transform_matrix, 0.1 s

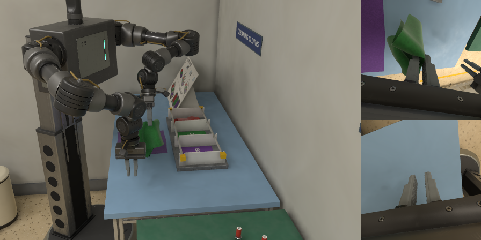R 451 -250 908, 0 0 -100, -90 -45 0, 16. L 380 33 986, 22 -36 -91, 45 -79 42, 8. Base. Camera 1083 -1252 1662, -36 84 -41, 92 40 1
right matrix: 0.446 -0.895 -0.001 0.451 -0.895 -0.446 0.000 -0.250 0.000 0.001 -1.000 0.908; gripper: 0.016
left matrix: 0.869 0.446 0.216 0.380 0.495 -0.792 -0.357 0.033 0.011 0.417 -0.909 0.986; gripper: 0.008
base: 0.000 0.000 0.000

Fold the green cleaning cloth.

right matrix: 0.446 -0.895 0.000 0.450 -0.895 -0.446 -0.001 -0.250 0.001 0.001 -1.000 0.908
left matrix: 0.864 0.430 0.263 0.386 0.504 -0.745 -0.437 0.090 0.008 0.510 -0.860 0.993; gripper: 0.005
